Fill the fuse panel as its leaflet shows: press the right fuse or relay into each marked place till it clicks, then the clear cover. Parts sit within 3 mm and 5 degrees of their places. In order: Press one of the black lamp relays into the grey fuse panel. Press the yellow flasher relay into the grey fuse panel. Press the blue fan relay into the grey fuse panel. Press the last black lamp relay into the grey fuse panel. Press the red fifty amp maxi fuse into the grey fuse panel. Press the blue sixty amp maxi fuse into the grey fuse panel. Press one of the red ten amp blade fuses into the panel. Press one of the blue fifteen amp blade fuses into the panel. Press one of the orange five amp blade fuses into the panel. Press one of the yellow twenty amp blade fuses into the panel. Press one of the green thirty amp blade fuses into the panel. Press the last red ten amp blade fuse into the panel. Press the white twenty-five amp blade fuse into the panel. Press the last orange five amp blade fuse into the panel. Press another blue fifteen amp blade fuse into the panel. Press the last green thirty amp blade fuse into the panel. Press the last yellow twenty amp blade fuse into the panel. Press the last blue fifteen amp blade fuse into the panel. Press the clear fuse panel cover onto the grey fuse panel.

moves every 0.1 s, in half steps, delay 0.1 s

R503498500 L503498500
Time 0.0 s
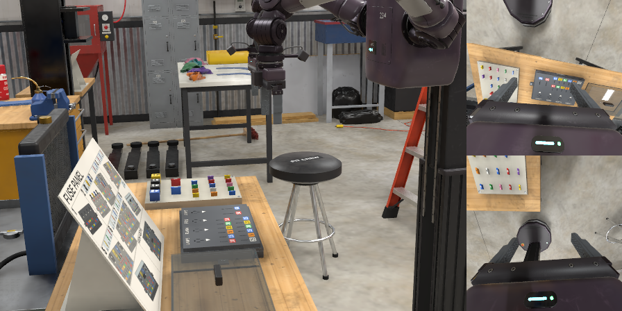C515 R517583726500600500480500598110e550491789 L520578624500600500520500402110e587491594

R503494500 L503494500
R502480501e496484495 L502480501e494484505
R502464501e496466495 L503464502e494466505
R504452501e498456496 L504452501e495458504
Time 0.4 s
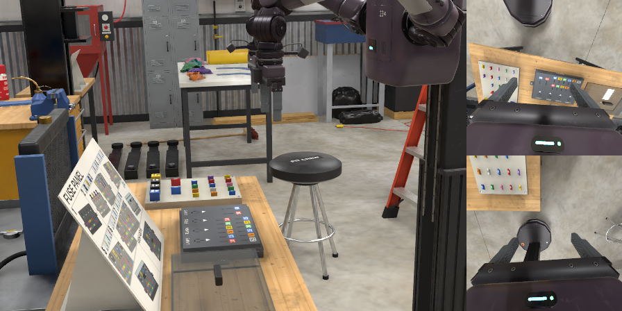C515 R517579726500600500480500598110e551490789 L520575624500600500520500402110e587489594

R504450501e498456496 L504450501e495458504
R503452500e496458495 L503452500e494458505
R502456501e496458495 L503456500e494460505
R502462501e496460495 L503462500e494462505
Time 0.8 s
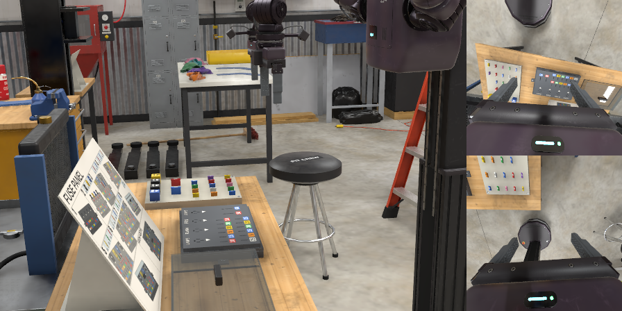C515 R517569726500600500480500598110e551480789 L520564624500600500520500402110e587479594

R502474501e492466494 L502474501e492466504
R503488500
hold
hold
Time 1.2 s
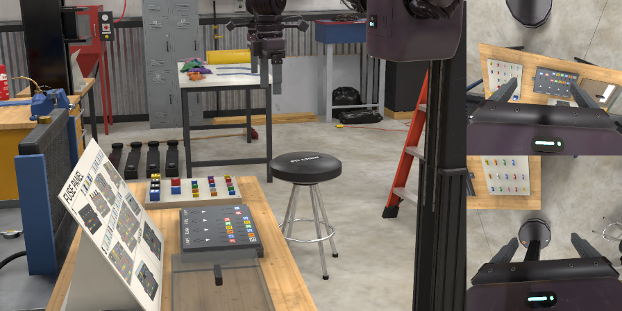C515 R517564726500600500480500598110e550473789 L520560624500600500520500402110e586472594

hold
L504496501
hold
B504505500
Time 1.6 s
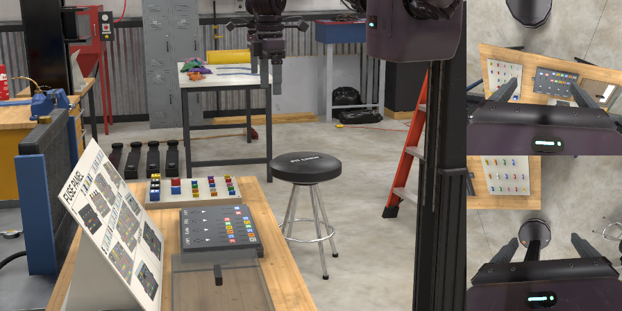C515 R517564726500600500480500598110e550473789 L520560625500600500520500402110e587472594

B510512500
B516520501
B521528501
R499500489 B527535501
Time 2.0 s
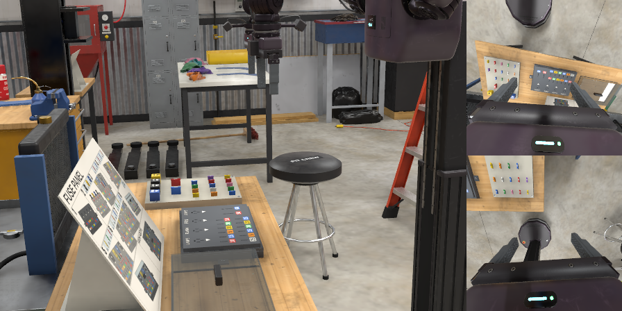C515 R513564720500600499479501598110e547473783 L517560618500600499520499402110e584472589

B532541501
B535545502
B537548502
B539550501
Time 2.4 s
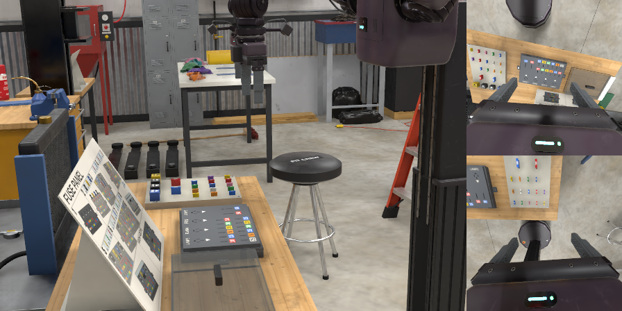C515 R502564696500600500479500598110e537473763 L507560595500600500521500402110e575473568

B540552501
B540552502
B540551502
B538548501
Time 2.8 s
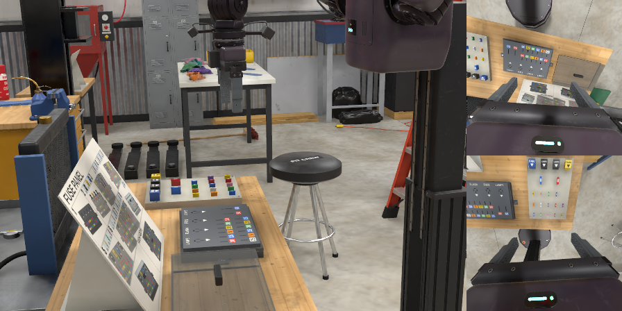C515 R490564670500600500479500598110e525473737 L494560568500600500521500402110e563472542

B535544501
B531539501
B526534501
B520527501
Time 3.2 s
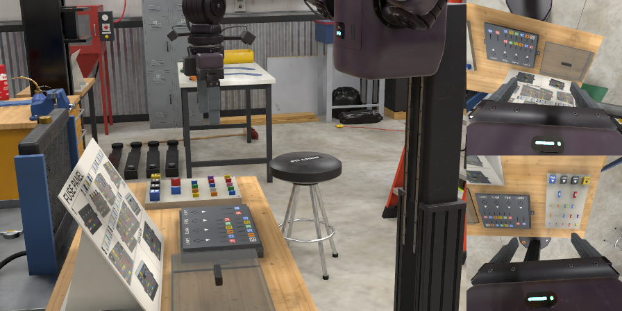C515 R479564647500600500478500598110e513473714 L484560545500600500522500402110e552472518

L505496506 B515519501
R505498506 B509512500
hold
hold
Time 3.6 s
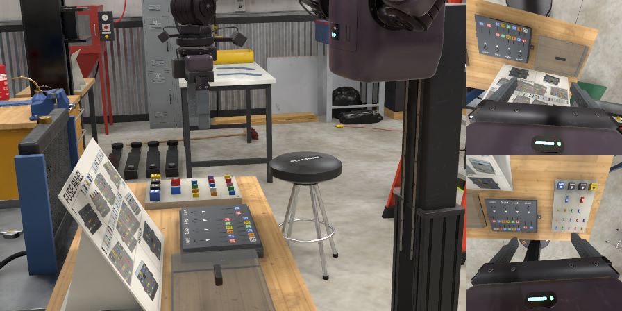C515 R475564638500600500478500598110e508473703 L480560536500600500522500402110e548472508

B500500500
hold
R496498502502502501500
R493498509503502502500
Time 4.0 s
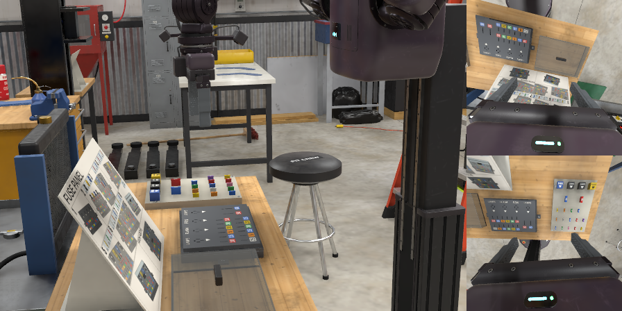C515 R476564640500600500478500598110e508473703 L481560538500600500522500402110e547472507

R490496523504504505500
R491492538504506505500e513488510
R489490550505508506500e517482511
R486488557507510508500e519486515
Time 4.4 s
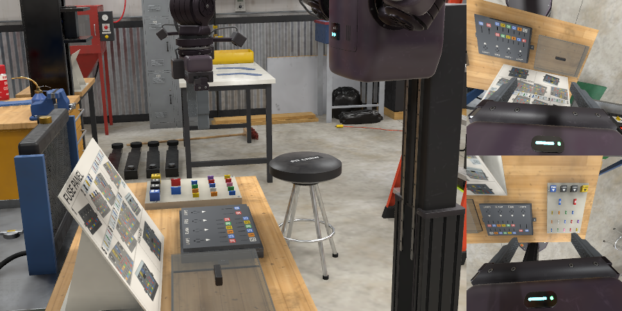C515 R472563645497600503482496598110e510472705 L480560537500600500522500402110e547472507

R483488565507512508500e522488517
R482488572507514511500e527486521
R486486577509516512500e530484526
R491486584507518511500e535486527
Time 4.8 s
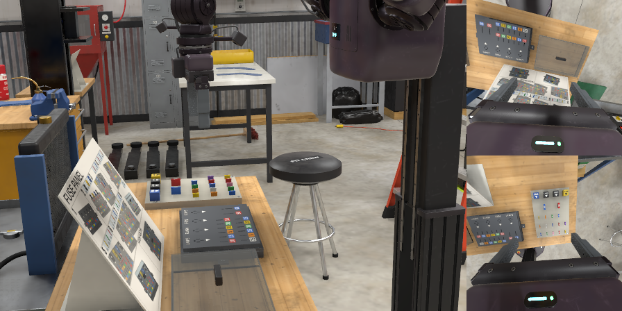C515 R468561660490599509492490599110e517468710 L480560537500600500522500402110e547472507

R494488589508518509500e538490529
R500488591507518508500e540494531
R507490592505520509500e543496533
R514496589504520508500e544502534
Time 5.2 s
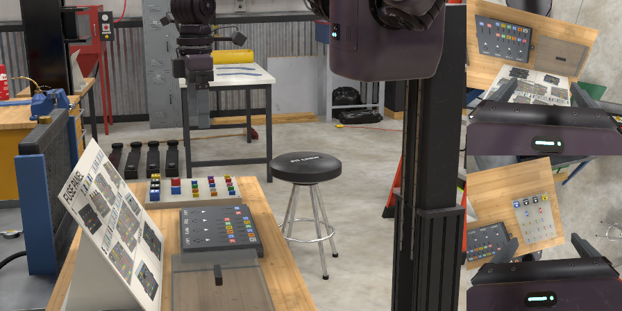C515 R467558680485598515507486599110e526467718 L480560537500600500522500402110e547472507

R521504584502518507500e544510534
R525510575501518506500e544512531
R531516567499518504500e541520532
R536522555498516503500e540524531
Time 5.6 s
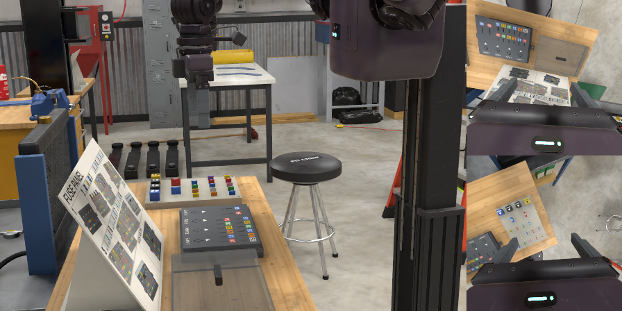C515 R472560698483597518522486597110e538469727 L480560537500600500522500402110e547472507

R537528544496514502500e535530530
R538534532494512501500
R538540519493508499500e527538524
R536542505493506499500e520544520
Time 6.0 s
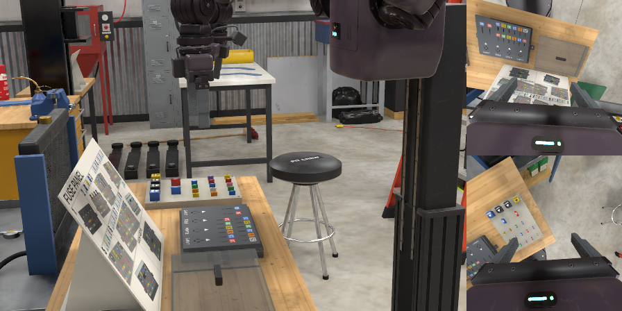C515 R479568707484597515532491594110e548477735 L480560537500600500522500402110e547472508

R533542493493504499500e514554521
R530542480491500498500e507558518
R526544470491496498500e499560514
R523542460493492499500e491564511
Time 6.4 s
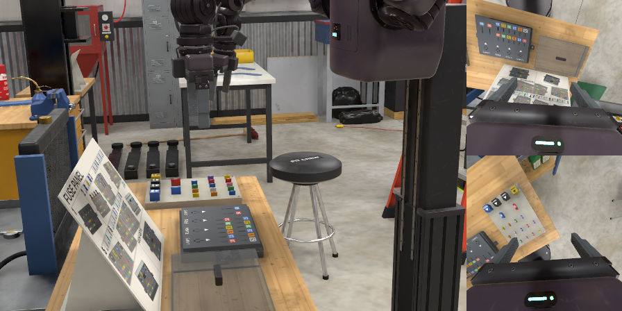C515 R485578705485598509533497594110e553486740 L480560537500600500522500402110e547473508

R521538453493490499500e487562507
R518532448493490499500e482554504
R514528445494488501500e476552502
R514524445497484500500e474544498
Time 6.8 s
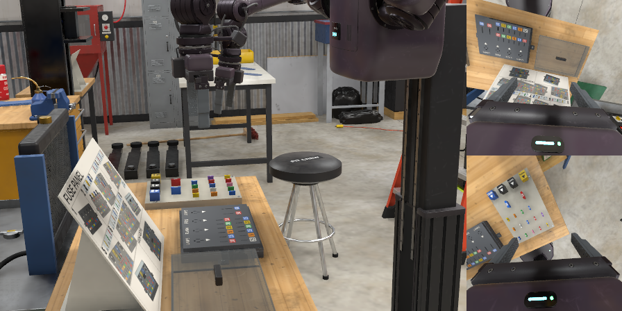C515 R489586694485599502526502597110e552498742 L480560537500600500522500402110e547472508

R512520446497484500500e469536494
R513518447497484500500
R511512450498482503500
R509508456500484503500e470524490 Le495504504
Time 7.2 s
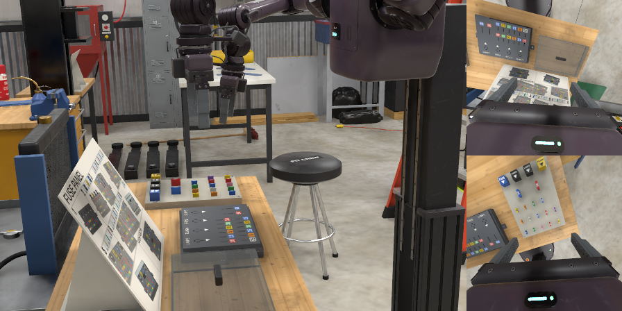C515 R491591682484599498513504599110e546506741 L480560537500600500522500402110e547472508

R508506461502484504500e466520489
R505504461502484504500e466516489
R507504468503486502500e469512488
R505502474503488502500e470506490
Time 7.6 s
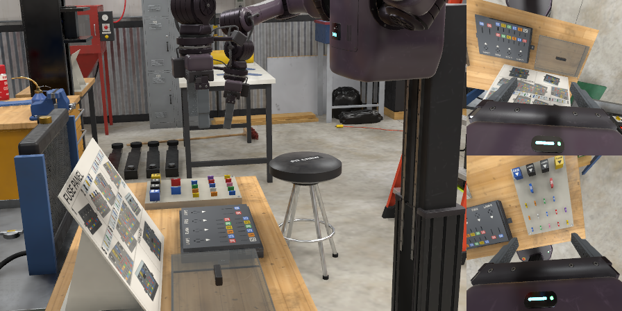C515 R492592674482598497501503600110e540510739 L480560537500600500522500402110e547473507

R504500478502488504500e477502490
R503498482502490504500e482502494
R505500486502492501500
R505500491502494501500
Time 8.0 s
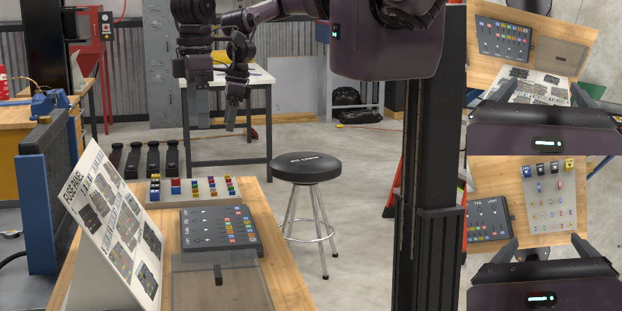C515 R492593670480598498493501600110e536510737 L480560537500600500522500402110e547473507

R505500494502496501500
R504498495
hold
hold
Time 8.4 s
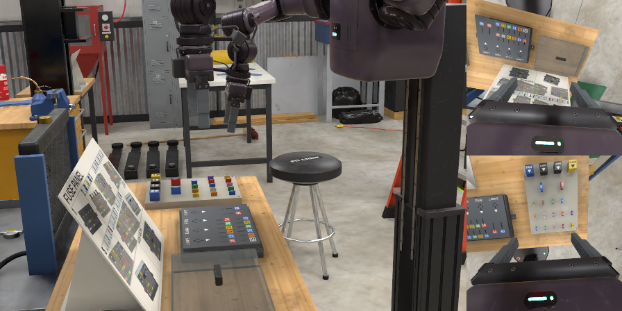C515 R492593668480598498490500600110e535511736 L480560537500600500522500402110e547473507

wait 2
R503498500
hold
R504498498
hold
R503498500
hold
R500500500500500500460 L504502498500506500500
R493506499501500498460 L506506495500514500500
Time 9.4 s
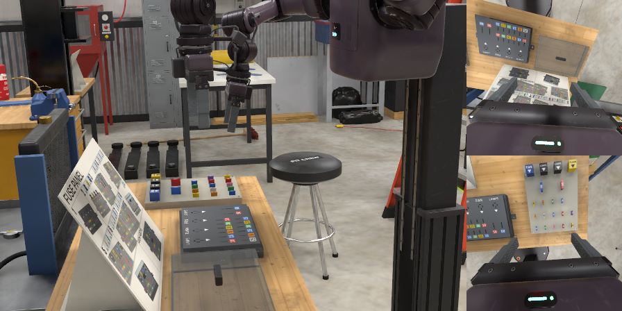C515 R492593668480598498490500600110e535511736 L480560537500600500521500402110e547473507

R481512498500500497460 L509512492500522500500
R474518498500500497500 L509516489500530500500
R467522497501500496460 L510520487500536500500
R460526497501500496460e464510477 L514526485500536500500
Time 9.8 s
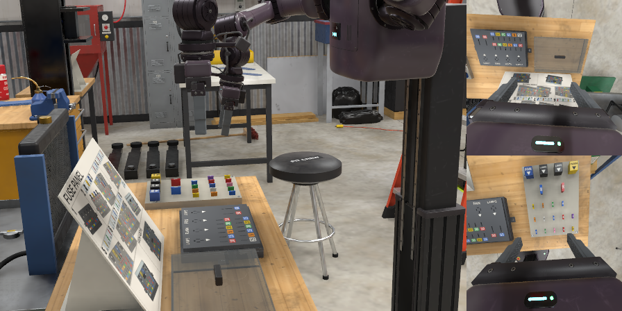C515 R487596668482598498490500600086e532512735 L481563535500600500502500400110e547473507

R455530496501500496460e461508475 L515530484500536500500
R451532495501500496474 L517532481502536501500
R450532496501500496500 L517536481502536501500e505522484
R451532498501500496500 L519538479500536500500e503524487
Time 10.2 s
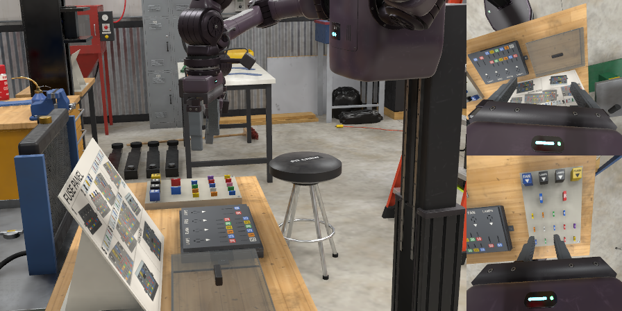C515 R476604668486599499490500600039e524514730 L484570532500600500473500404110e549475504

R452532496499500494500 L519538479500536500500e503526487
R450532496499500494500 L519538479499536502500e503532482
R450532496501500496500 L519536479499536502500e504528485
R451532498502500494500 L519538479500534500500e503532487
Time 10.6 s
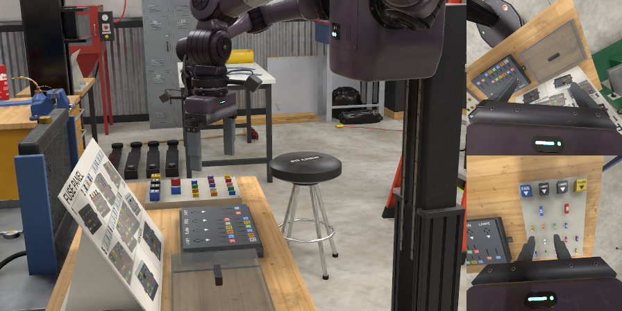C515 R464611667491600499490500600039e516518723 L488579527500600500447500415110e551481500

R451532498501500496500 L519538479500534500500e507532485
R450530496501500496500 L517538478500536500500e505532486
R451530498501500496500 L519536479500536500500e504532488
R450530496501500496500 L519538479500536500500
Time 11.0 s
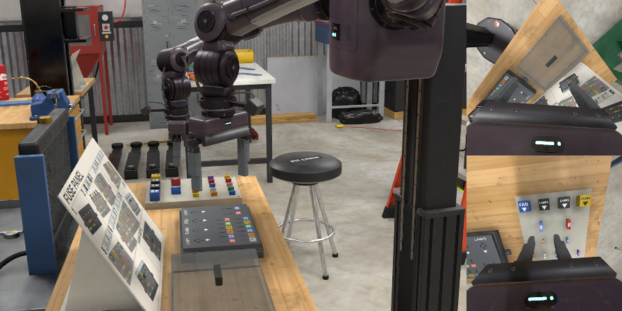C515 R453619666496600500490500600039e509522714 L491588522500600500426500433110e554488496

R453532499501500496500 L517536481500536500500
R456532499 L517534481500536500500e507526491
R463528499501500498500 L516532482500536500500e507528491
R471524498 L514528485499536502500e505522494
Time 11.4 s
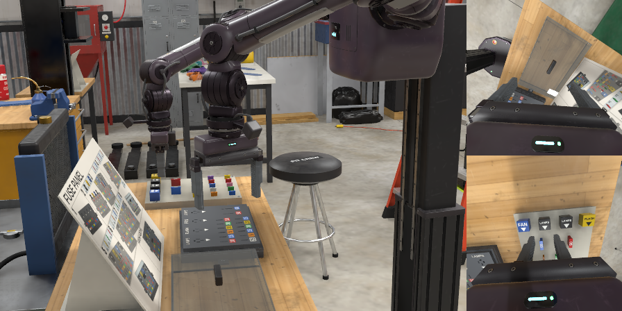C515 R442626666499600500490500600039e502525702 L494596518500600500410500456110e556493493

R481520498500500500500 L511522489499536502500e500522497
R492516501 L510518490500536500500
R498510503500500500500 L509512492500530500500
R502504501 L508508496500522500500
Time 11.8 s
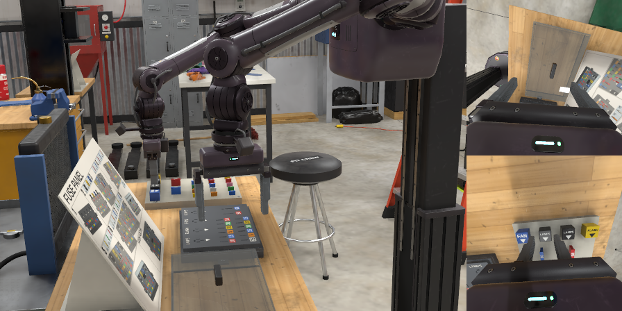C515 R438631666500600500490500599039e499528693 L496602515500600500402500482110e558497491

L506506499500512500500
hold
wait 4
L504496501
L506496502
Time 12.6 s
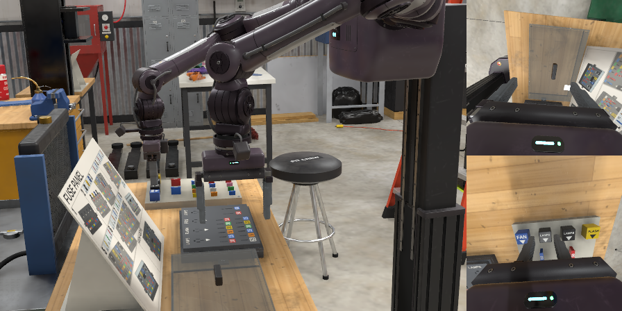C515 R438631666500600500490500599039e499529692 L497603514500600500401500490110e558498491

hold
hold
hold
R503508502
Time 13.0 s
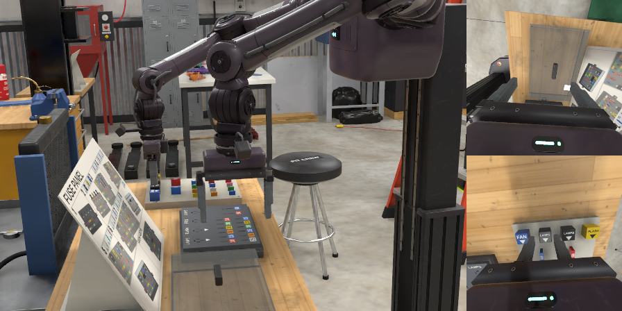C515 R438631666500600500490500599039e499529692 L497602514500600500401500490110e559498491

R503520502
R503524502
R503520502
R504514501
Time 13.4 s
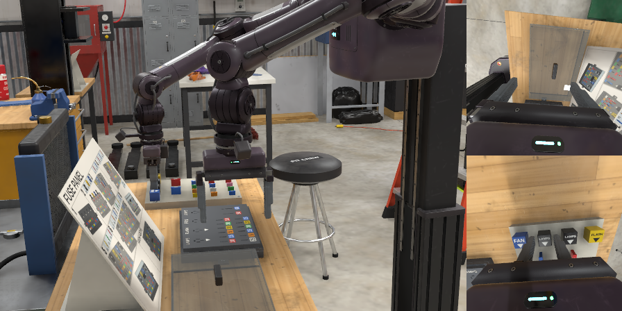C515 R437636666500600500490500599039e499531690 L497602514500600500401500490110e559498491

R504508501
R504504501
R504500501
hold
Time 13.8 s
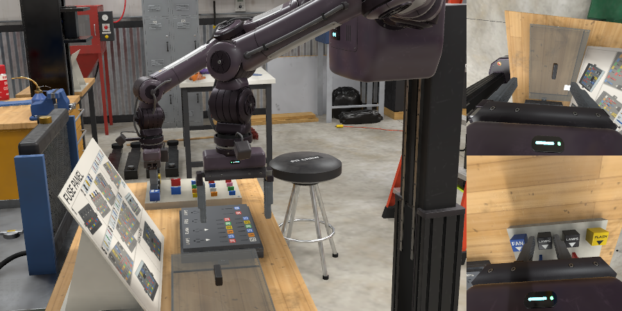C515 R437638666500600500490500599039e499532688 L497602514500600500401500490110e559498491

R504498501500500500462
R504498501
hold
hold
hold
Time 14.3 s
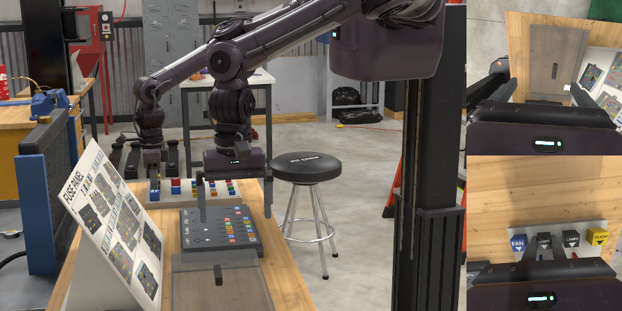C515 R437638666500600500490500599028e499532688 L497602514500600500401500490110e559498491

hold
R504494501
R504478501
R504458498
R512450479
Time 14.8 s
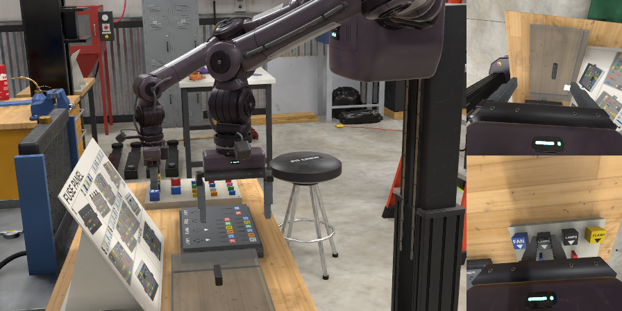C515 R437635666500600500490500599027e499531690 L497603514500600500401500490110e559498491

R523454454
R532468429
R538484411e489498471
R542496403
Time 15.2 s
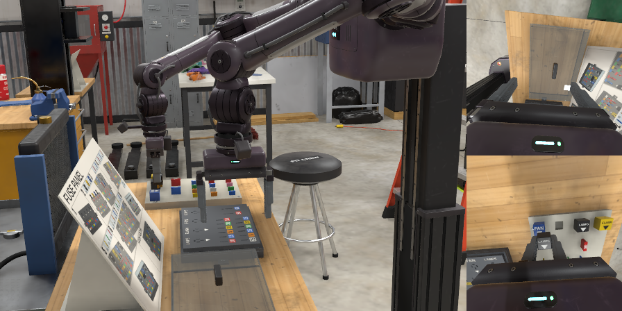C515 R442627654500600500490500600027e499528693 L497602515500600500401500490110e559498491

R540498399
R541498401
R542500403
R542500403
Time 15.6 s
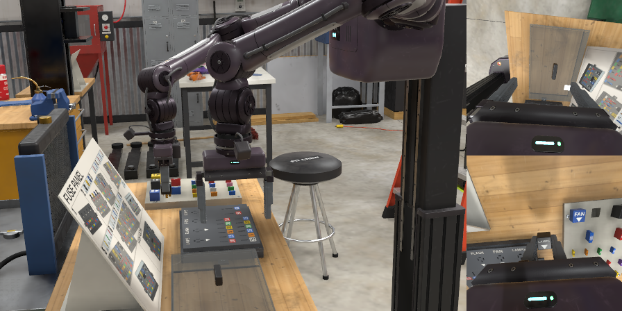C515 R451626631500600500490500599027e497530684 L497603514500600500401500490110e559498491

R540498402
R542498403e497504422
R542500403 Le493510502
R539500404
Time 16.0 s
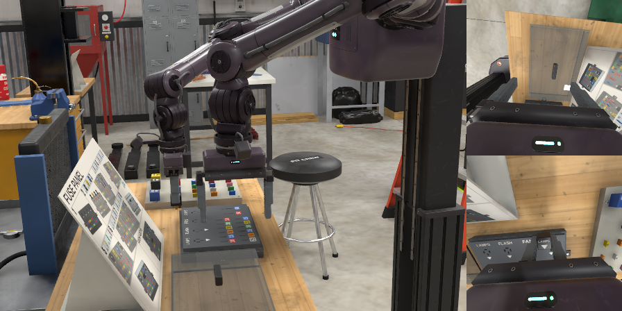C515 R459627609500600500490500599027e496532670 L497602514500600500401500490110e559498491

R542500403
R542498403
R541498405
R537500413
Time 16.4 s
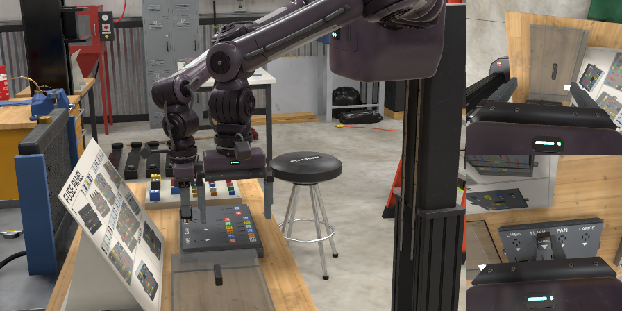C515 R468627586500600500490500599027e499533651 L497603514500600500401500490110e559499491

R536504421
R526508444
R516510467
R509506489
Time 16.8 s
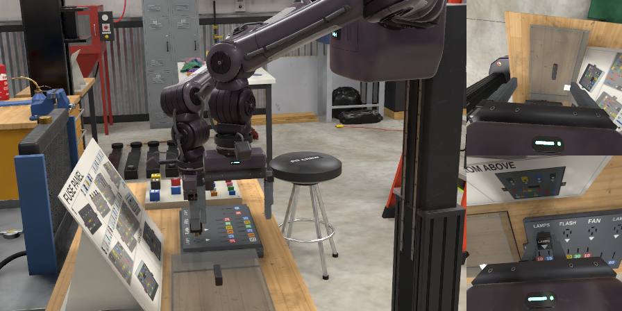C515 R474629570500600500490500600027e506534633 L497603514500600500401500490110e559499491

hold
R502498507
hold
hold
